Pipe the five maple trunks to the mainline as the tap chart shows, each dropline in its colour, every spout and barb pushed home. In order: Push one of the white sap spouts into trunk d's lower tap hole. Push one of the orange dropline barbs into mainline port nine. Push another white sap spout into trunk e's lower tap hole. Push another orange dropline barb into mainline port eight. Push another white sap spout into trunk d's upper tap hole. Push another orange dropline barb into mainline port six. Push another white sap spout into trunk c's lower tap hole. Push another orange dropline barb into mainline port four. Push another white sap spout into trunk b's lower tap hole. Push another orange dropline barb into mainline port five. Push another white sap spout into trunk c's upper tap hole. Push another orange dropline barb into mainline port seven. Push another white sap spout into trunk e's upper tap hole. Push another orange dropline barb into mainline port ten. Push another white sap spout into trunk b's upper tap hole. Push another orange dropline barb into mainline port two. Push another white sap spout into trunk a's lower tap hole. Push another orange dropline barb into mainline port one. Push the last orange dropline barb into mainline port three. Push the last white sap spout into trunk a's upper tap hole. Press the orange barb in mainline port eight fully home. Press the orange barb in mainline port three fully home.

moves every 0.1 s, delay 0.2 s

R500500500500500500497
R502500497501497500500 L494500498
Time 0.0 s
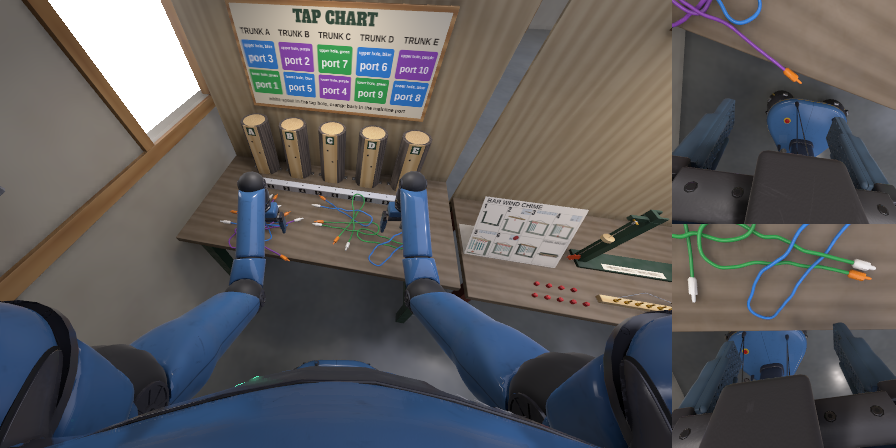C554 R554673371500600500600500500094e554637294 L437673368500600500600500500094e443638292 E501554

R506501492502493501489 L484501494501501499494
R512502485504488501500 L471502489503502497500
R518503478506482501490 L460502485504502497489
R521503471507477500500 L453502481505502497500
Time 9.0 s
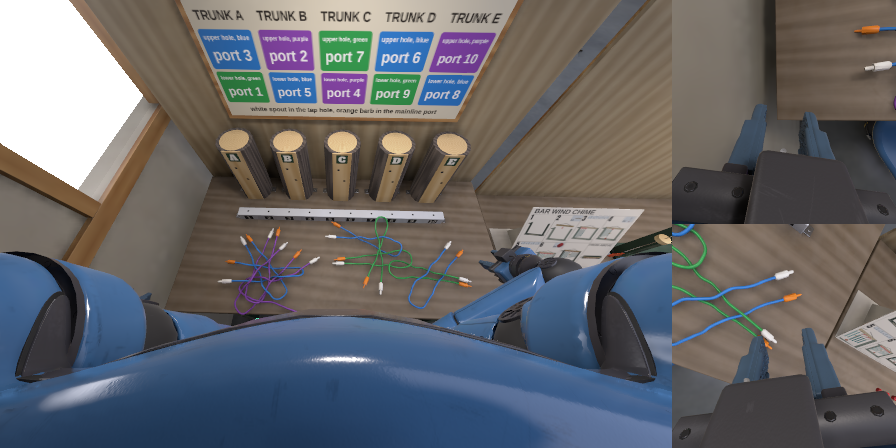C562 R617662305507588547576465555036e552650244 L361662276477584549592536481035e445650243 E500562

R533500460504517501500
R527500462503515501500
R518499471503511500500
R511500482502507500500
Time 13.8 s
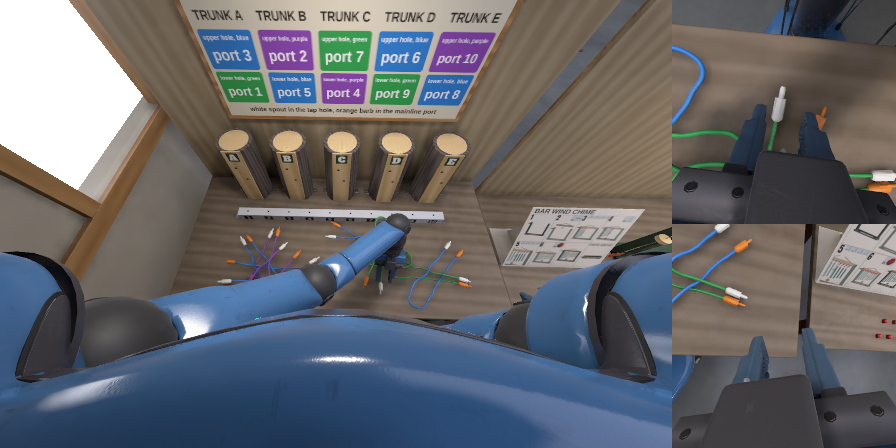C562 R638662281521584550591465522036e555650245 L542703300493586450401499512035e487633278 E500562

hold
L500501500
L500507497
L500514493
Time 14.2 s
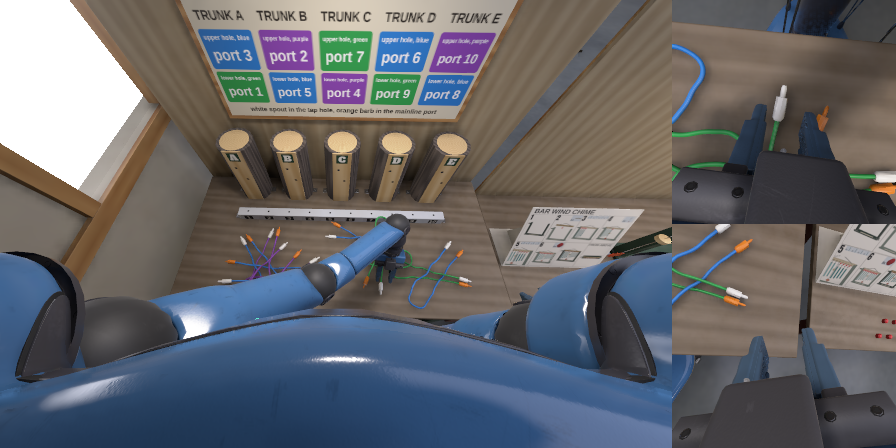C562 R638662281521584550591465522036e555650246 L543704300494587450401500512035e488632279 E500562

L500519491500501500500
L500521491
L500520495
L500517498
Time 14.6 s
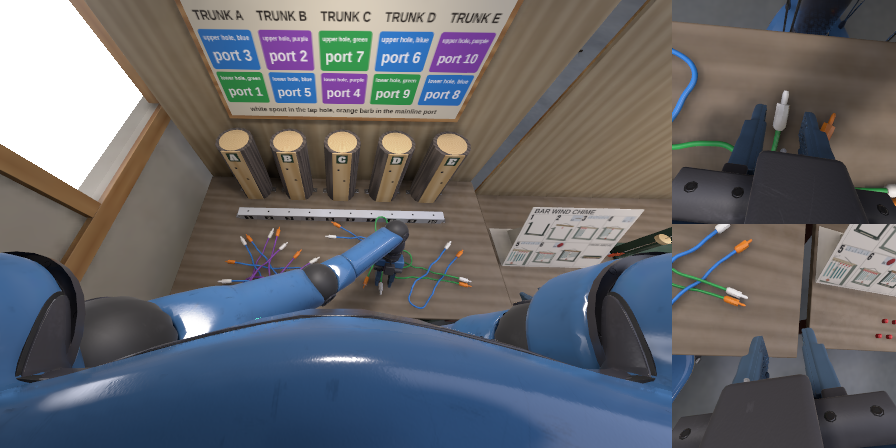C562 R638662281521584550591465522036e555650245 L543710297493587450401500513035e489632279 E500562

L500513500
L500510500
L500505501
hold
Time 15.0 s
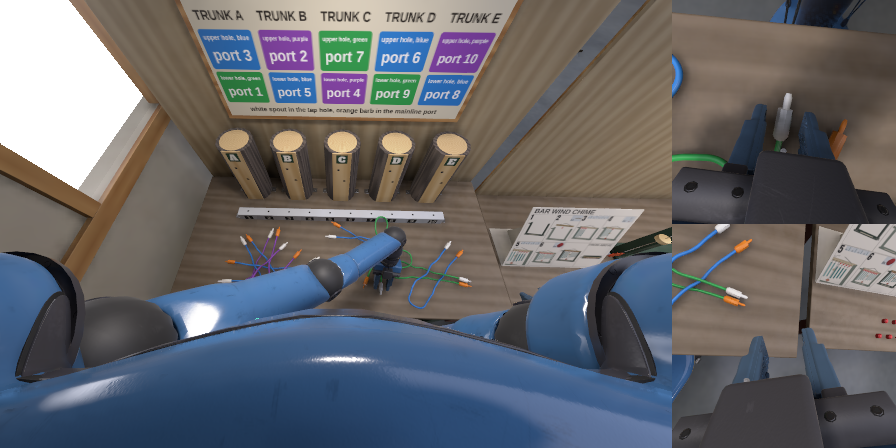C562 R638662281521584550591465522036e555650245 L543718296493587450401500513035e492629281 E500562

L501500500
L500500500500500500465
hold
hold
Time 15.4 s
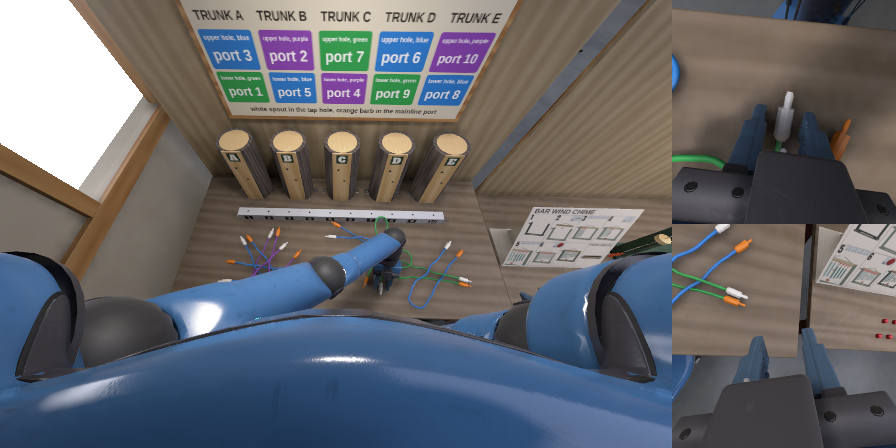C562 R638662281521584550591465522036e555650246 L543719297493587451401500513035e493628282 E500562

hold
L500500499
hold
hold
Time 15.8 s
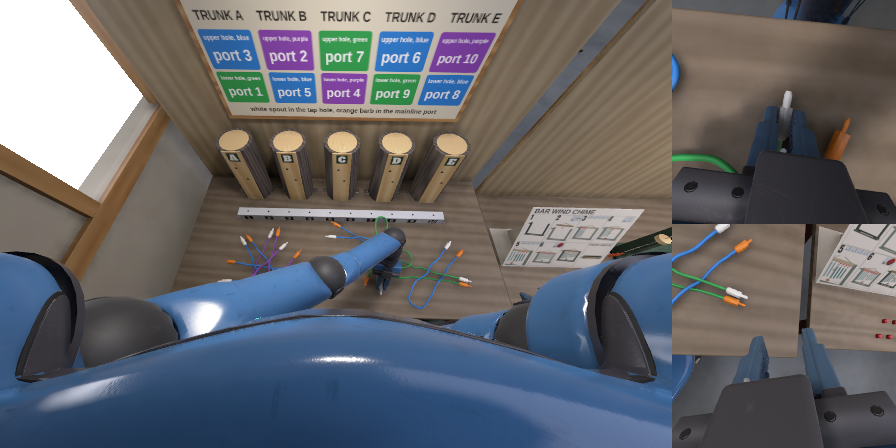C562 R638662281521584550591465522036e555650245 L543719297493587450401500513015e493627282 E500562

hold
L500490500
L500479501499499499500
L502474502498495499500
L504471505497489499500
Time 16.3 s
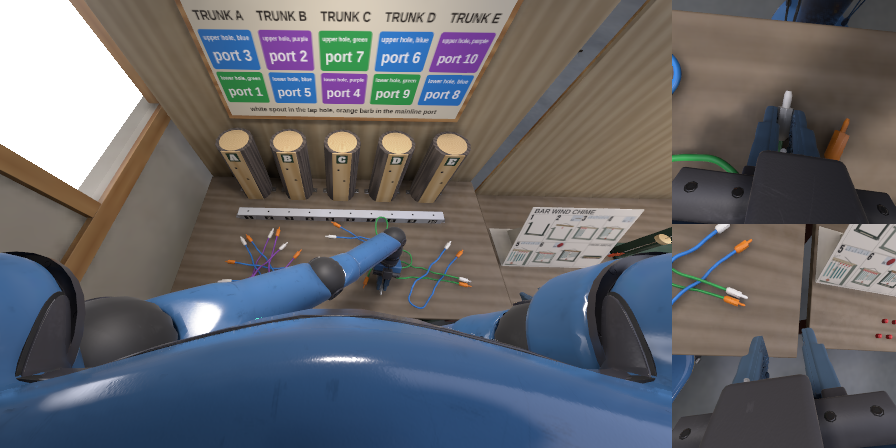C562 R638662281521584550591465522036e555650245 L543717297493587451401500513015e492629281 E500562

L507468508495482498500
L509467510493478497500
L510467511491477497500
L510466512490478498500
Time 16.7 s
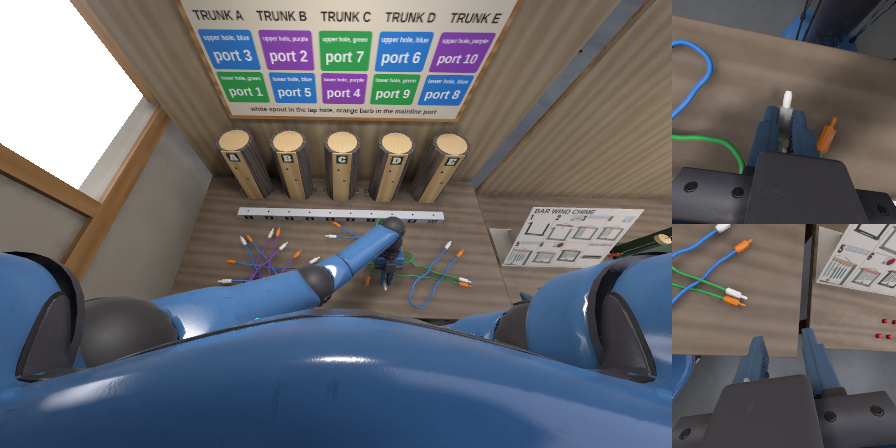C562 R638662281521584550591465522036e555650246 L545704299504585447400502496015e485634278 E500562

L509463513490478498500
L509460514490478497500
L507456515491479496500
L506452517492480495500
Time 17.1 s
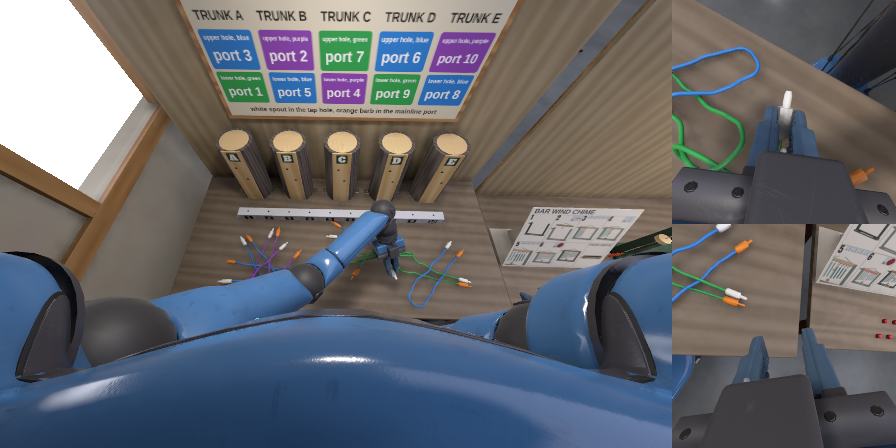C562 R638662281521584550591465522036e555650245 L549689304527576441408503462015e479636280 E500562

L504451518493481495500
L503450519493482494500
L503449519493483493500
L503449518493484493500
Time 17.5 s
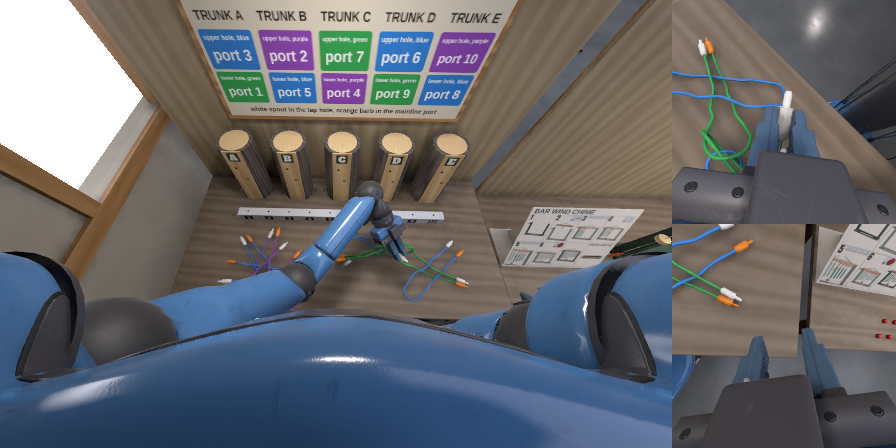C562 R638662281521584550591465522036e555650245 L552668312550566444424503435015e474638281 E500562

L502448516493485493500
L501447513494487493500
L501447511494488492500
L500447509495489492500
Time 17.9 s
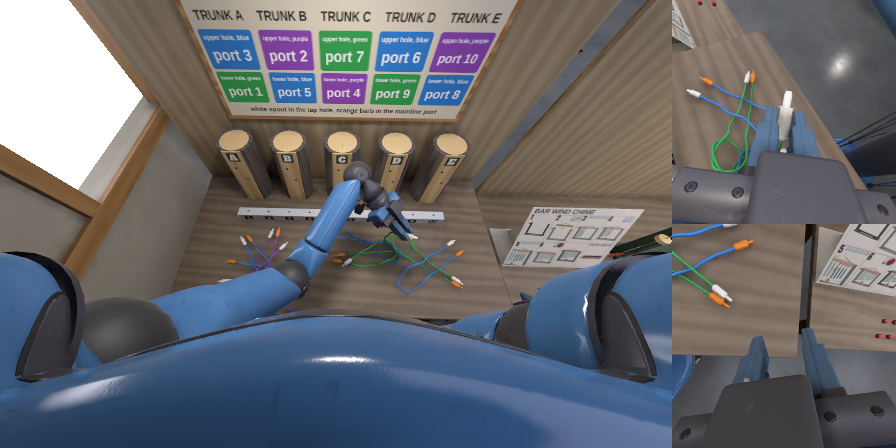C562 R638662281521584550591465522036e555650245 L552646319569555453443502418015e471638282 E500562

L499447506496491493500
L499446505496492493500
L499446504496492492500
L499447503497492492500
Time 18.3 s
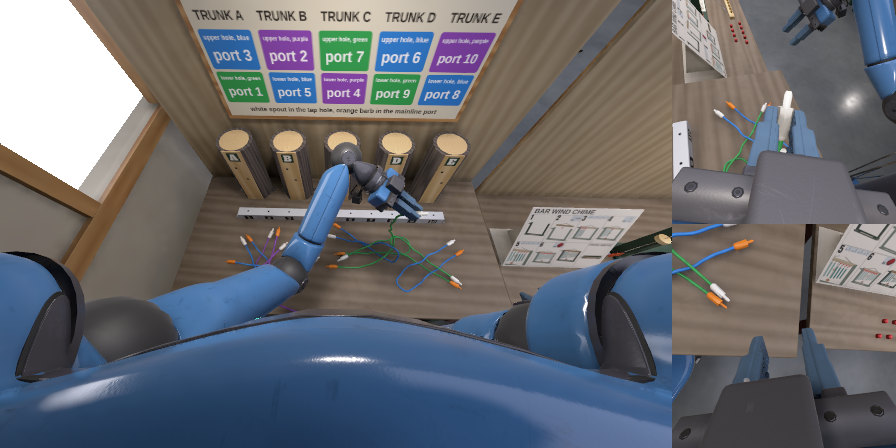C562 R638662281521584550591465522036e555650245 L552625323581544462456502410015e470637285 E500562

L499450503497493493500
L499454503497494493500
L498466502497496494500
L499478501498498496500
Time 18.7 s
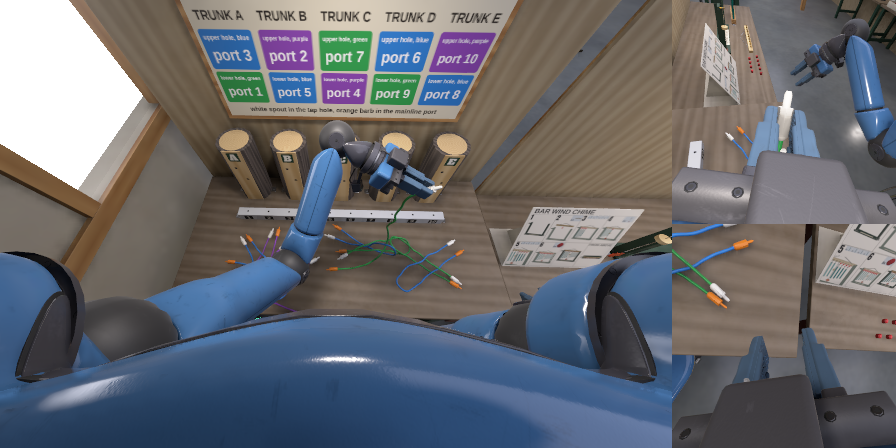C562 R638662281521584550591465522036e555650245 L552599325590532471469501405015e471634290 E500562

L500489500
hold
hold
hold
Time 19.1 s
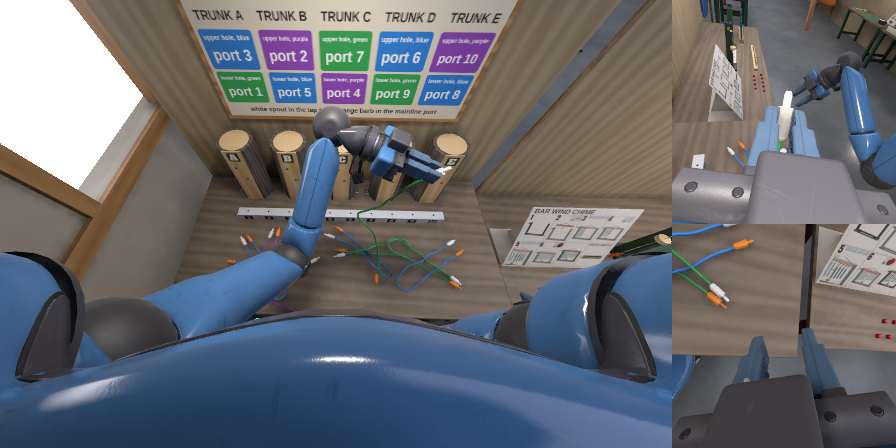C562 R638662281521584550591465522036e555650245 L551588326593526474473500404015e472632293 E500562

hold
hold
hold
hold
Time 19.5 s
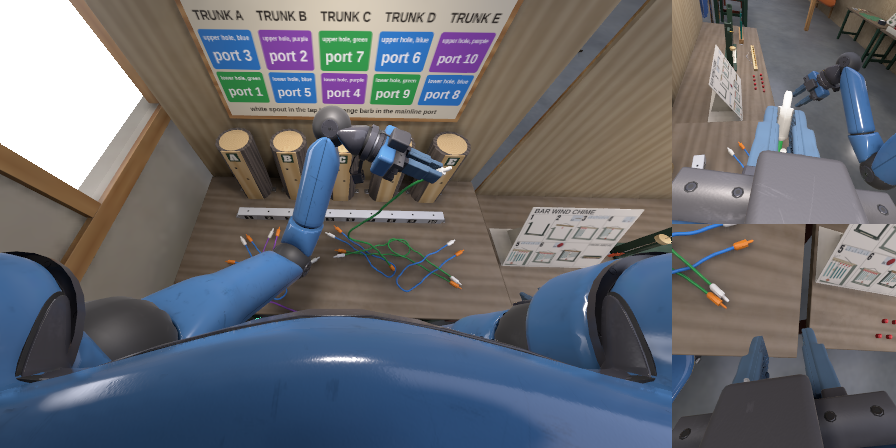C562 R638662281521584550591465522036e555650245 L551588326593525474473500404015e472632293 E500562

hold
hold
hold
hold
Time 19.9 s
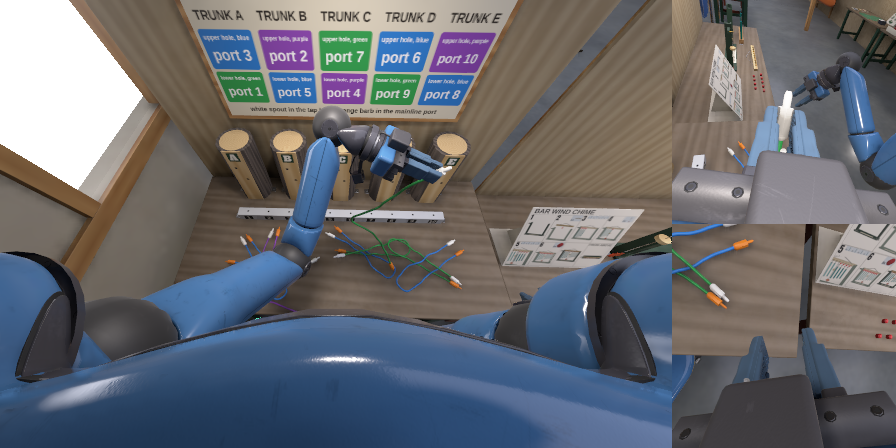C562 R638662281521584550591465522036e555650245 L551588326593526474473500404015e472632293 E500562

hold
L499490500500500499500
L499478500499499497500
L499466501499499495500
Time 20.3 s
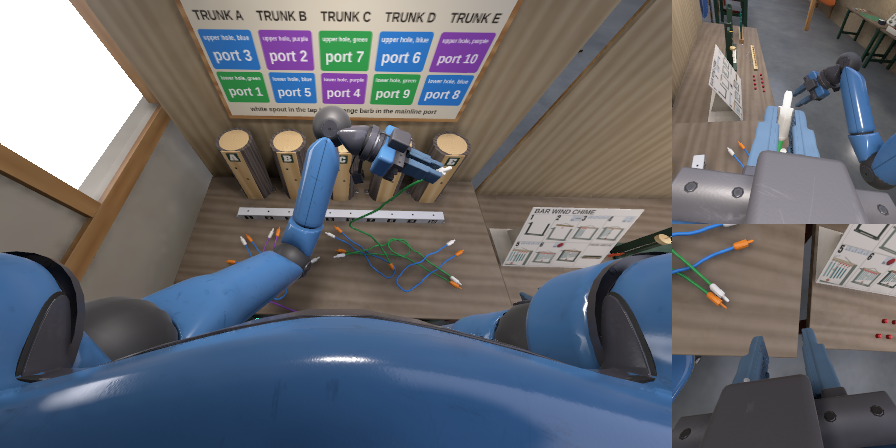C562 R638662281521584550591465522036e555650245 L551588326593526474473500404015e472632293 E500562

L499457501498500494500
L498451500498500493500
L498448501498500493500
L498448501498500493500
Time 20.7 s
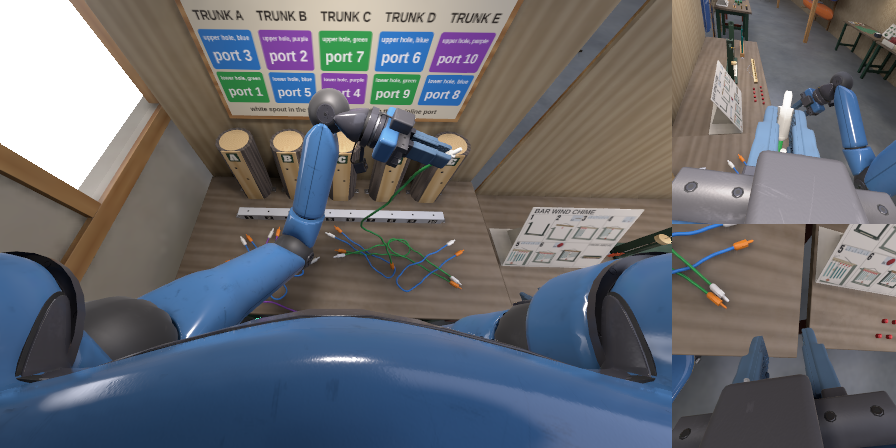C562 R638662281521584550591464522036e555650246 L551574326595519474473500404015e474627298 E500562

L498449500498500492500
L499452500498500492500
L499457500498500494500
L499468500499500496500
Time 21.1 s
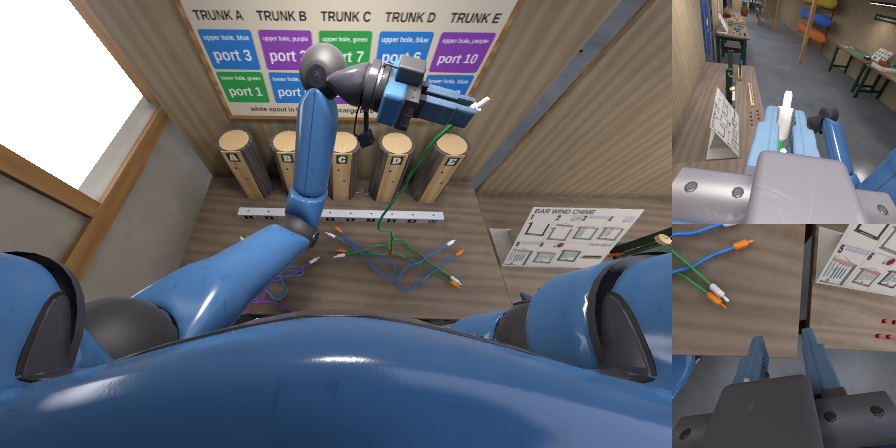C562 R638662281521584550591465522036e555650245 L550552326596508474473500404015e477617307 E500562

L499479500499500497500
L499490500
hold
hold
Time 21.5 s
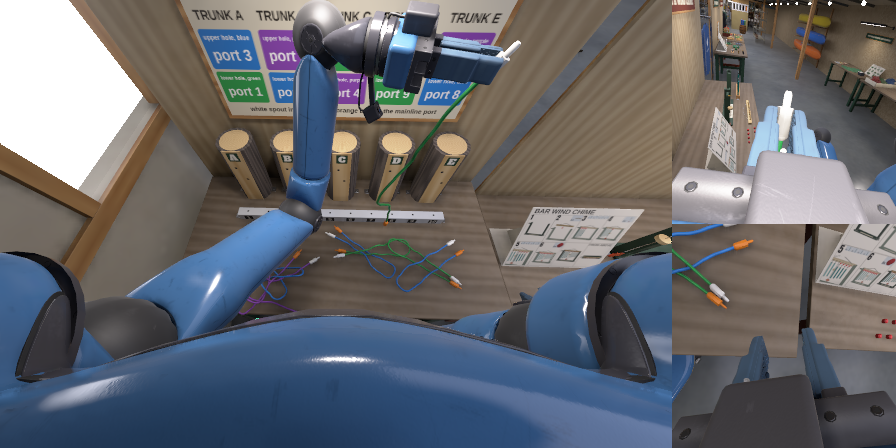C562 R638662281521584550591465522036e555650245 L550537326596501473473500404015e479609312 E500562

hold
hold
hold
hold
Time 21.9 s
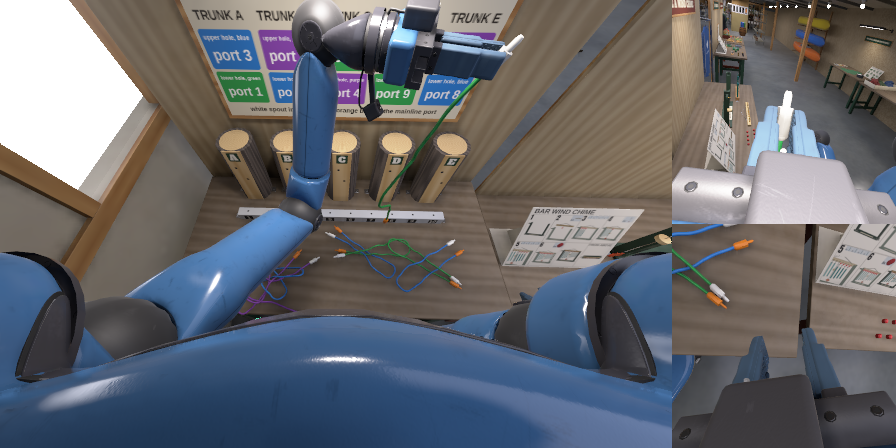C562 R638662281521584550591465522036e555650245 L549537326596500473473500404015e479609312 E500562

hold
hold
hold
hold
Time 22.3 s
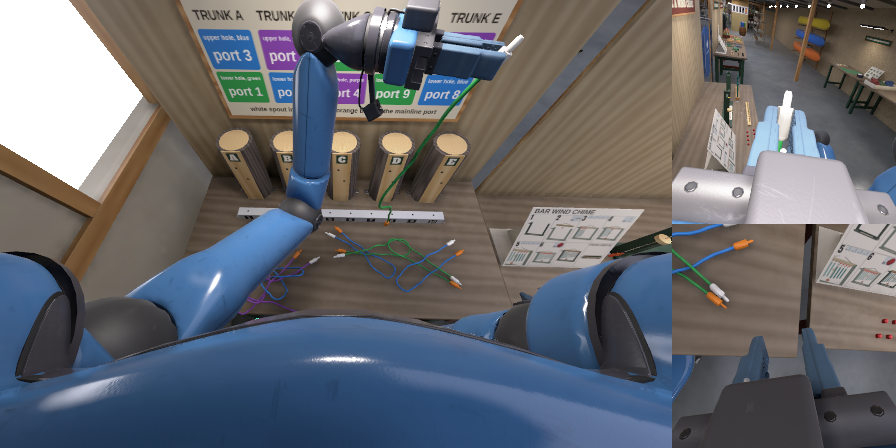C562 R638662281521584550591465522036e555650245 L549537326596500473473500404015e479609312 E500562

hold
hold
hold
hold
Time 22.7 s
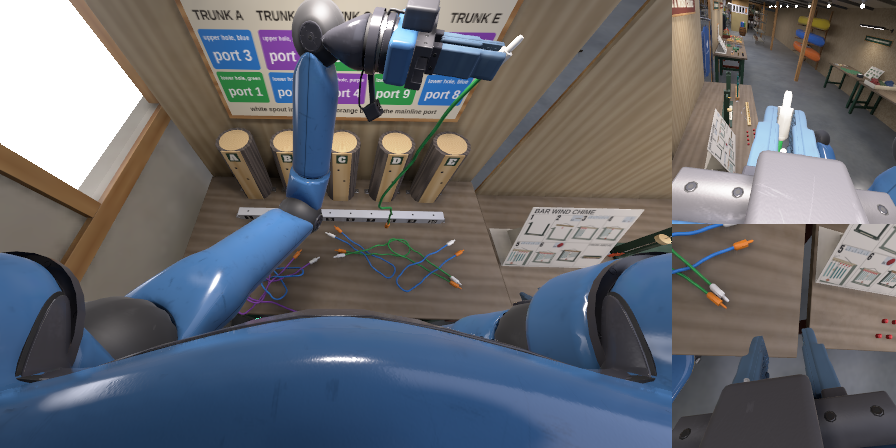C562 R638662281521584550591465522036e555650245 L549537326596500473473500404015e479609312 E500562

hold
hold
hold
hold
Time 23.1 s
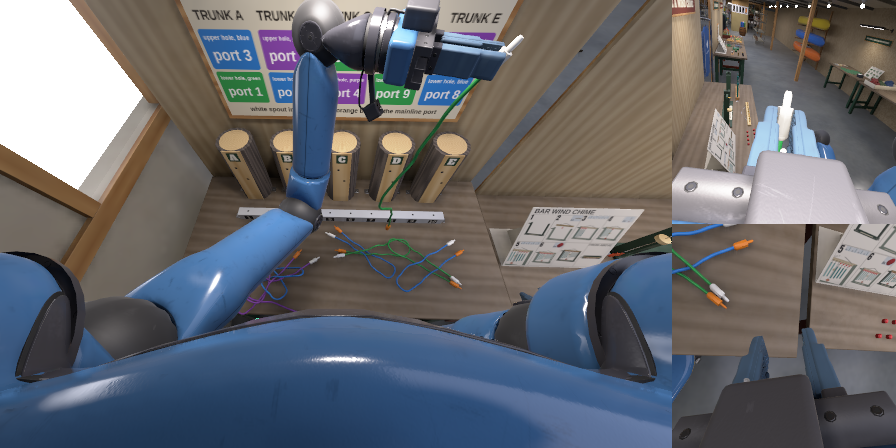C562 R638662281521584550591465522036e555650245 L550537326596500473473500404015e479609312 E500562

hold
hold
hold
hold
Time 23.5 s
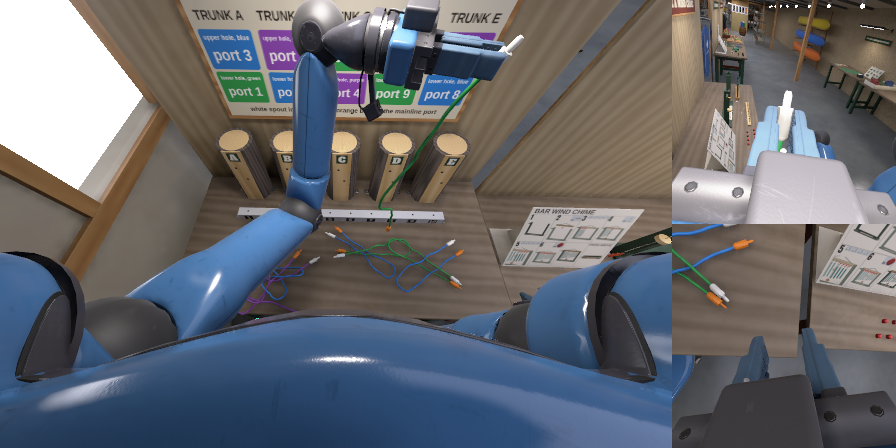C562 R638662281521584550591465522036e555650245 L549537326596500473473500404015e479609312 E500562

hold
hold
hold
hold
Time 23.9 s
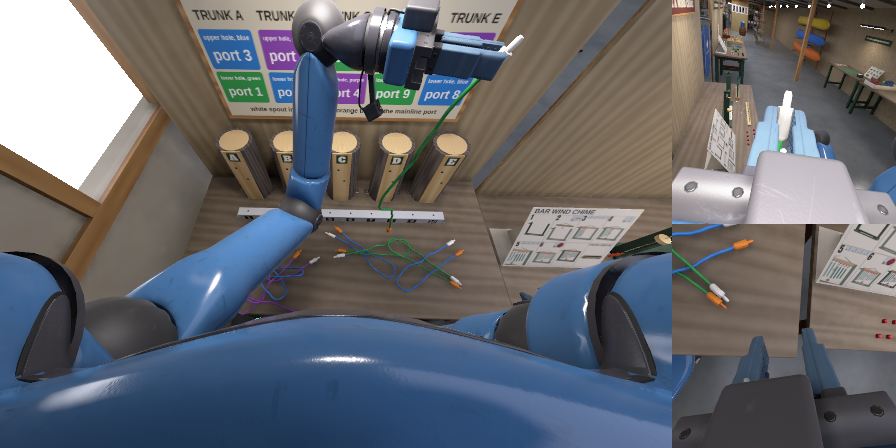C562 R638662281521584550591465522036e555650245 L549537326596500473473500404015e479609312 E500562

hold
hold
hold
hold
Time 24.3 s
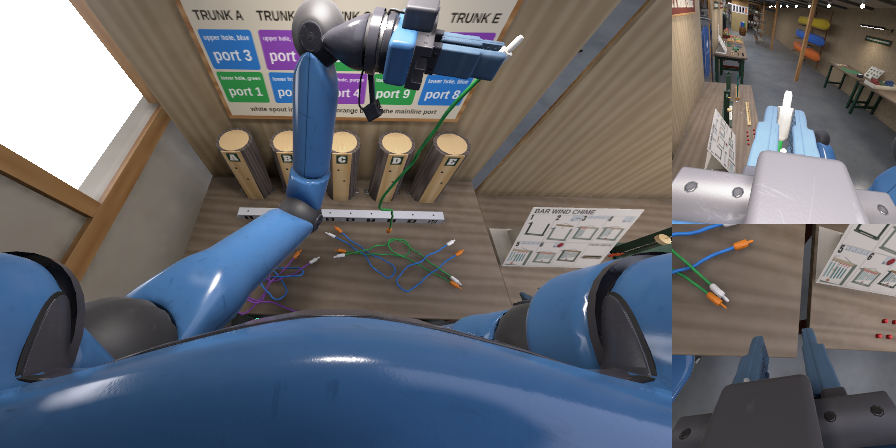C562 R638662281521584550591465522036e555650245 L549537326596500473473500404015e479609312 E500562

hold
hold
hold
hold
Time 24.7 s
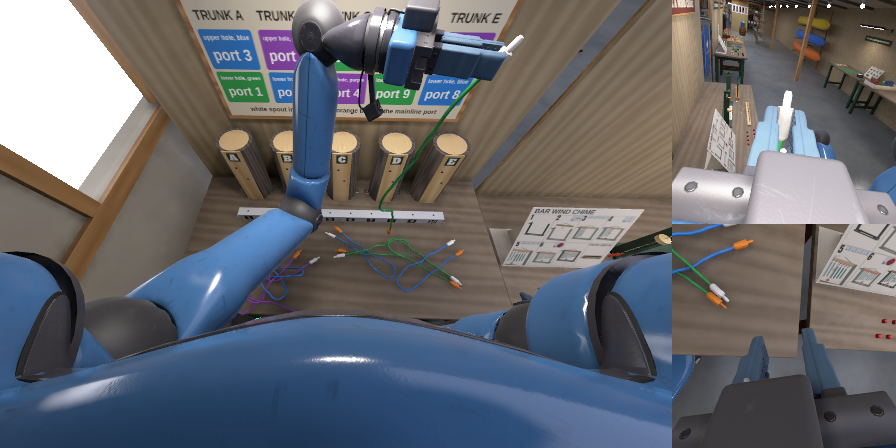C562 R638662281521584550591465522036e555650245 L549537326596500473473500404015e479609312 E500562

hold
hold
hold
hold
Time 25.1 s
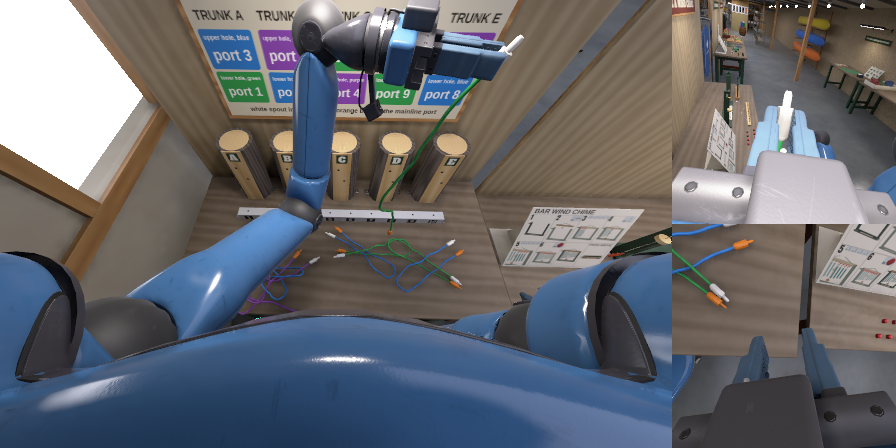C562 R638662281521584550591465522036e555650245 L549537326596500473473500404015e479609312 E500562

hold
hold
hold
hold
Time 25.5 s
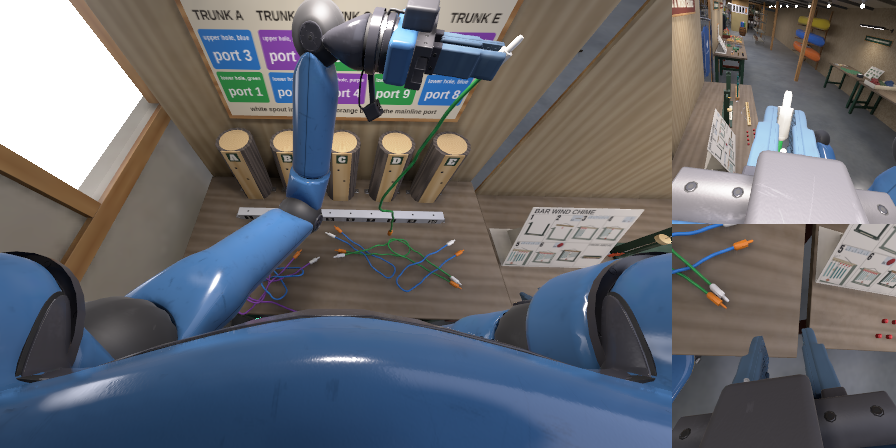C562 R638662281521584550591465522036e555650245 L549537326596500473473500404015e479609312 E500562

hold
hold
hold
hold
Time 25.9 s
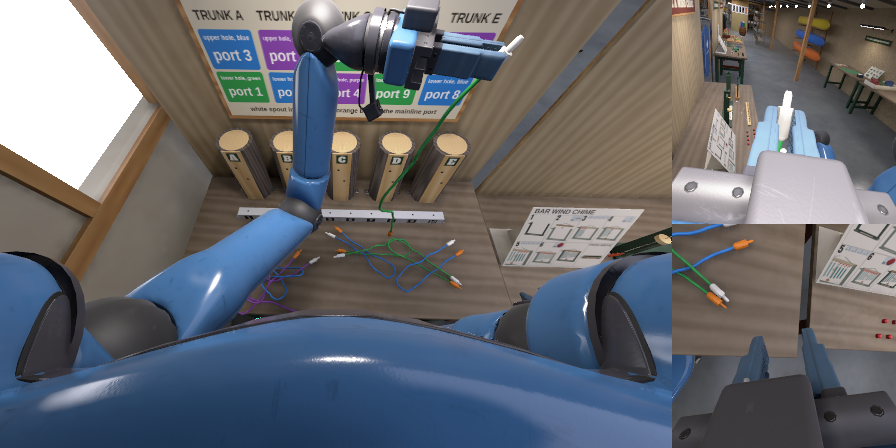C562 R638662281521584550591465522036e555650245 L549537326596500473473500404015e479609312 E500562

hold
hold
hold
hold
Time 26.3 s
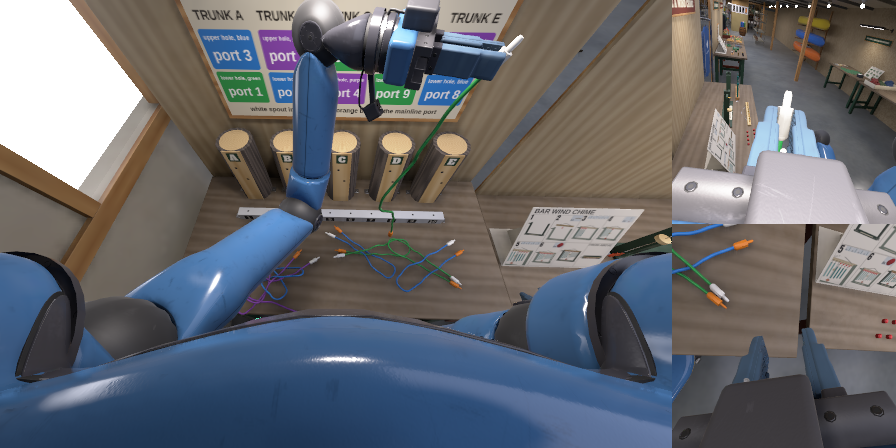C562 R638662281521584550591465522036e555650245 L549537326596500473473500404015e479609312 E500562

hold
hold
B504500497
B512499493
B518498490
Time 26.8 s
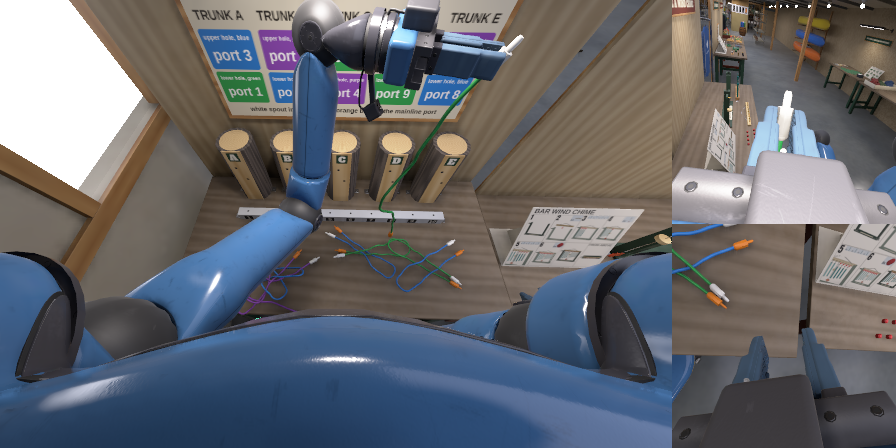C562 R638662281521584550591465522036e555650245 L549537326596500473473500404015e479609312 E500562

L501501506 B518498490
B512499492
hold
hold
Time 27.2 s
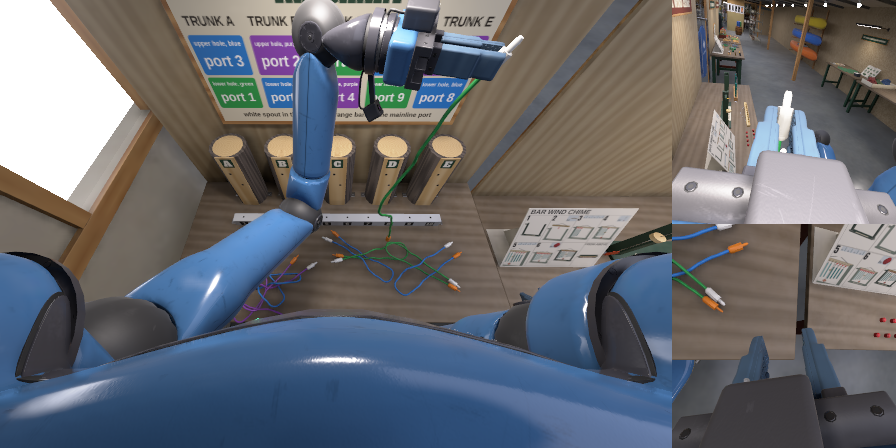C562 R638662281521584550591464522036e556650246 L550536326596500473473500404015e479609313 E500562

hold
hold
hold
hold
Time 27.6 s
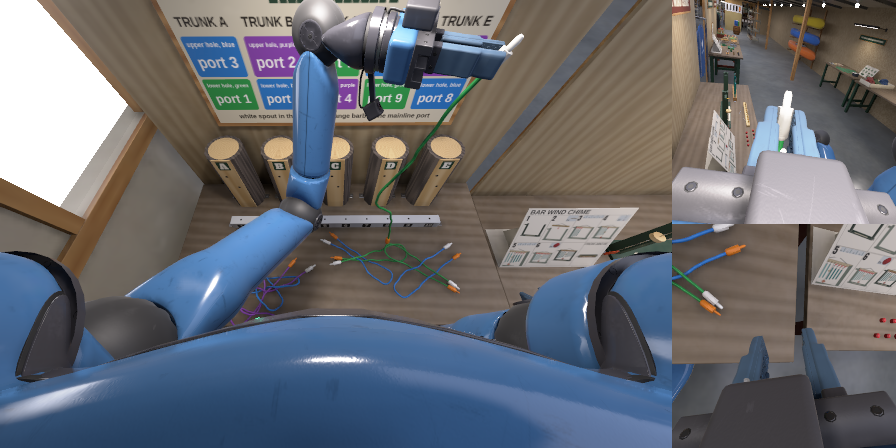C562 R638662281521584550591465522036e555650246 L549536326596500473473500404015e479609313 E500562

hold
hold
hold
hold
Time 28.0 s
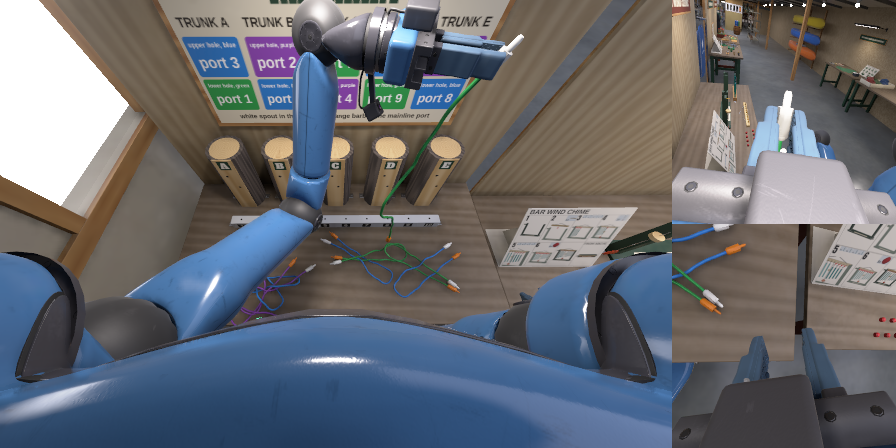C562 R638662281521584550591465522036e555650245 L550537326596500473473500404015e479609312 E500562

hold
hold
L491505499498500501500
L481510497497499503500
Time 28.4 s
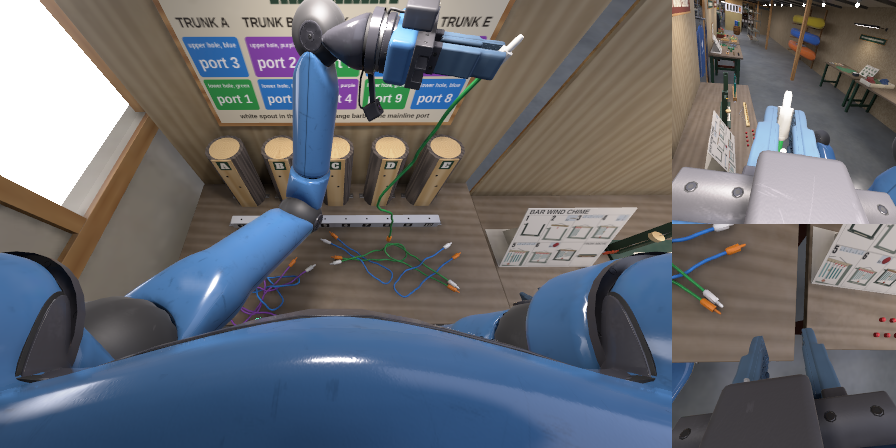C562 R638662281521584550591464522036e556650246 L550536326596500473473500404015e479609313 E500562

L468515492496498504500
L458518486494498505500
L451522483493498506500
L448524483493498507500
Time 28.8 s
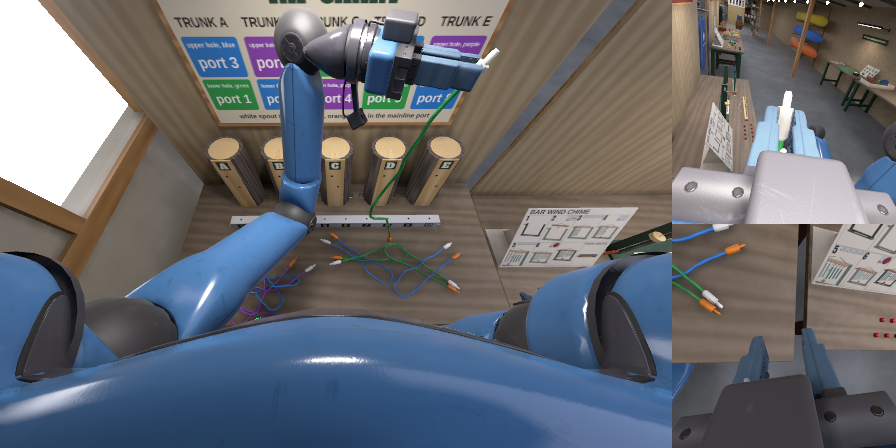C562 R637662281521584550591465522036e555650245 L541541324597503475475495403015e473613311 E500562

L447525484492498507500
L448526485492497507500
L448526485492497507500
L450527486492497507500
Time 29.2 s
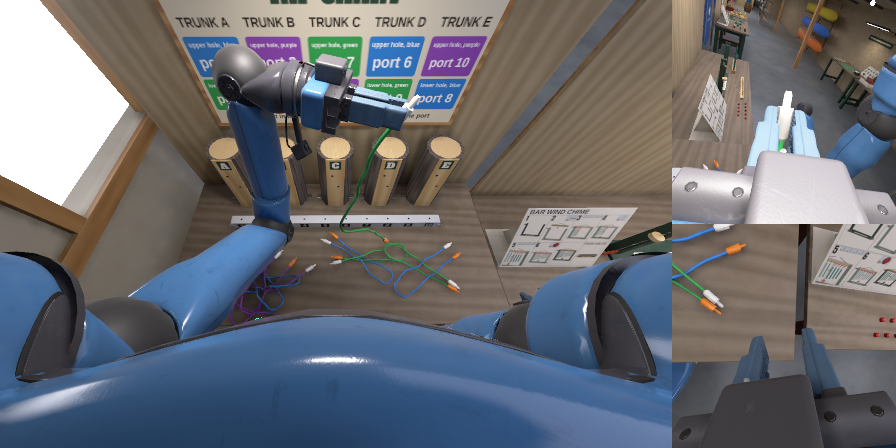C562 R638662281521584550591465522036e556650246 L520551317597509479481482404015e459623308 E500562

L461533495491494509500
L476539506491491510500
L498539519493489510500
L518536529495488510500
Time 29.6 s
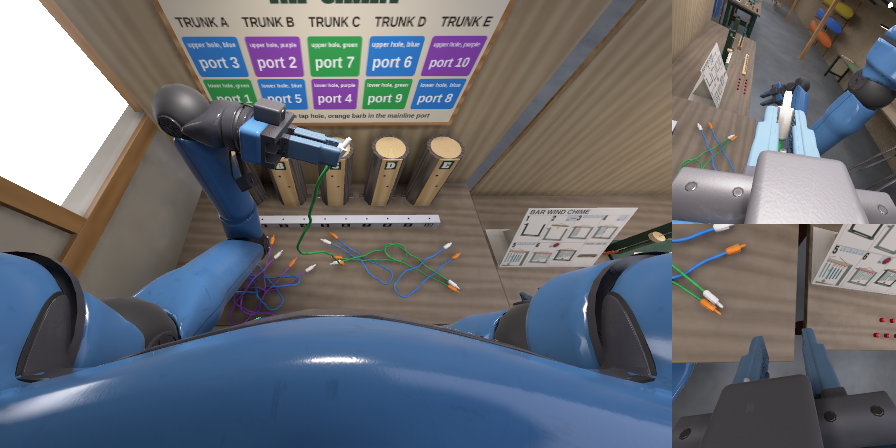C562 R638662281521584550591465522036e556650245 L499564312597517485491468406015e443631300 E500562

L528534533496487509500
L530532534497486507500
L528532533497486506500
L526533532496486506500
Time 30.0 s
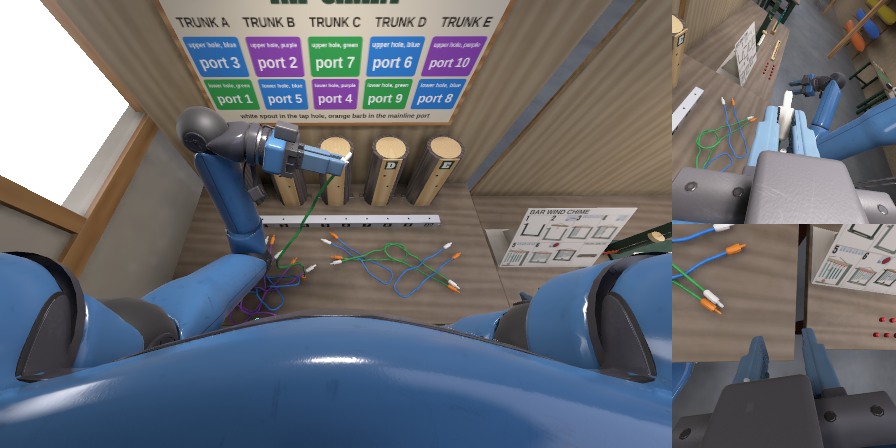C562 R638662281521584550591464522036e556650246 L503580323596530499512459409015e447636292 E500562

L524535531494486505500
L523537529493486504500
L523540528492486504500
L522542527490485504500
